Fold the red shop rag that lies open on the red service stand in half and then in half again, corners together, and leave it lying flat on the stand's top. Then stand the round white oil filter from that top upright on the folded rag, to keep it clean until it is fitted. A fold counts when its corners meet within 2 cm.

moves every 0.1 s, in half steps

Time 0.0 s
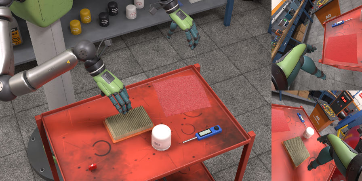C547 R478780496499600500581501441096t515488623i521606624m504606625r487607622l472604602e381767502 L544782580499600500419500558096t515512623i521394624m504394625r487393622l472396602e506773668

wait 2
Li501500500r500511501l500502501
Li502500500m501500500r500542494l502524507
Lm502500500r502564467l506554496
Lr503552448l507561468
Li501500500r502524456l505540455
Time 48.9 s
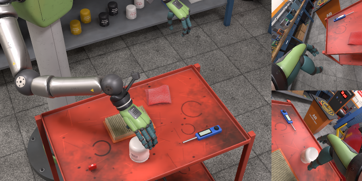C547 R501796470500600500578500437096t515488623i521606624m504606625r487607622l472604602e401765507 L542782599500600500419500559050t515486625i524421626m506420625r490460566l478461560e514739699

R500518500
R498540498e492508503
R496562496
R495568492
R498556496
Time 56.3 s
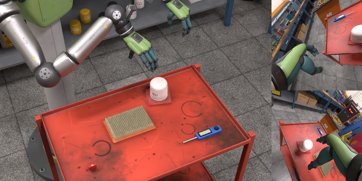C547 R504779547501600499585499448096t515490624i521600626m504604625r487605622l472603603e417768519 L542782599500600500419500559050t515486625i524421626m506420625r490460566l478461560e514739699

R484488503
hold
R500500500
hold
hold
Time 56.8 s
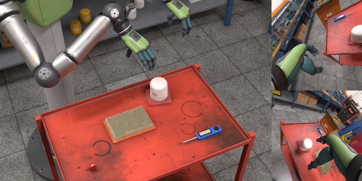C547 R502777547500600499585499448096t515490624i521600626m504604625r487605622l472603603e416767518 L542782599500600500419500559050t515486625i524421626m506420625r490460566l478461560e514739699

hold
hold
hold
hold
hold
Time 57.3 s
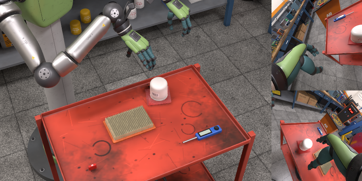C547 R502777547500600499585499448096t515490624i521600626m504604625r487605622l472603603e416767518 L542782599500600500419500559050t515486625i524421626m506420625r490460566l478461560e514739699

done
